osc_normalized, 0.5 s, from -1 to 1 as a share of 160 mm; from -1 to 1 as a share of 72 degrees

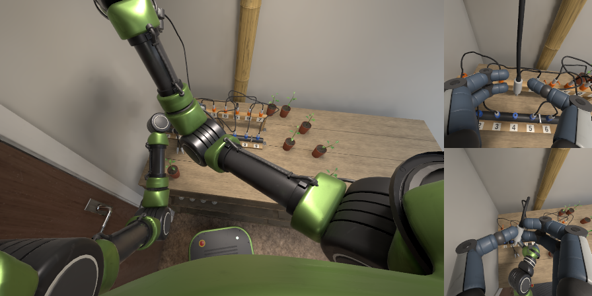R 660 118 1477, 72 -27 -64, -31 -95 5, 5, tips 0 -8 128, 12 15 130, -12 11 132. L 707 47 1133, 90 -25 -36, -26 -96 2, 27, tips 0 23 130, 12 -21 131, -12 -22 131. Base. Camera 102 -7 1709, 50 -7 -86, -13 -99 0

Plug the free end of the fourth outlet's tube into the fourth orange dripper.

[0.000, 0.000, 0.000, 0.000, 0.000, 0.000, 1.00, 0.000, 0.000, 0.000, 0.000, 0.000, 0.000, 0.000, 0.000, 0.000, -0.008, 0.006, 0.007, -0.011, 0.002, 0.000, 0.56, 0.000, 0.000, 0.000, 0.000, 0.000, 0.000, 0.000, 0.000, 0.000, 0.000, 0.000, 0.000]
